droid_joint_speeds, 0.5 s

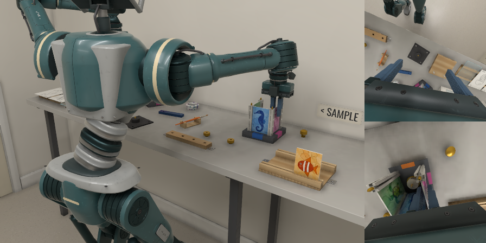R joints 98 48 -112 69 -80 78 26, 553 -370 104, 0 -1 -100, -11 -99 1, 13. L joints -24 130 38 118 126 -80 46, 367 255 285, 0 0 -100, 0 100 0, 110. Torso joints 374. Base. Camera -747 -707 562, 81 47 -35, 50 -87 -1

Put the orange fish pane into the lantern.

[0.29, 0.13, -0.03, 0.17, 0.05, 0.22, -0.08, 0.88, 0.01, 0.00, 0.00, 0.00, 0.01, -0.01, 0.00, 0.00, -0.003, 0.000, 0.000, 0.000]
